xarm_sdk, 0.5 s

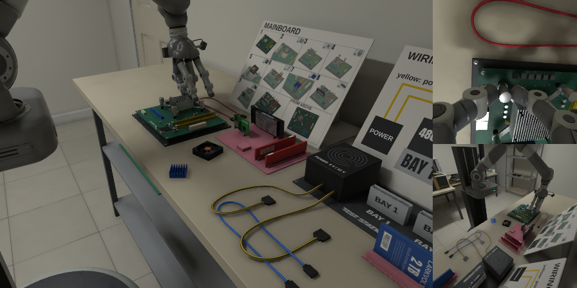R 599 226 59, 2 -17 -99, 9 -98 17, 14, tips 0 -21 175, 30 99 175, 0 17 178, -30 99 175. Camera 143 -760 434, 44 76 -47, 86 -51 -2
arm.set_servo_cartesian([599.1, 226.3, 59.2, 170.2, 0.0, 5.1])
arm.set_gripper_position(80)
arm.move_thumb(0.0, -20.6, 175.4)
arm.move_index(30.3, 98.9, 174.5)
arm.move_middle(0.0, 17.0, 178.1)
arm.move_ring(-30.3, 99.0, 175.1)

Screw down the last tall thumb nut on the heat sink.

arm.set_servo_cartesian([598.2, 224.7, 59.8, 169.9, 0.0, 67.2])
arm.set_gripper_position(109)
arm.move_thumb(0.0, -21.0, 175.3)
arm.move_index(30.3, 112.5, 165.0)
arm.move_middle(0.0, 18.2, 178.0)
arm.move_ring(-30.3, 113.0, 165.6)
